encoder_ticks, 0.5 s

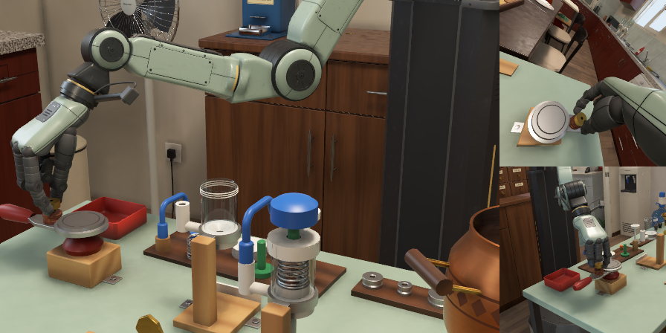R joints 20 28 79 9 -71 -14, 733 -187 119, 1 0 -100, 99 -11 1, 0, tips 2 44 149, 36 71 150, 8 54 85, -14 50 75. Torso joints 650. Camera 1268 853 563, -65 -69 -33, -73 69 0
2277,2367,2948,2150,1241,1887,0,2,44,149,36,71,150,8,54,85,-14,50,75,650

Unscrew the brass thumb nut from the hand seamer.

2277,2368,2946,2150,1242,1887,16,18,33,149,22,82,150,8,53,84,-14,50,75,650
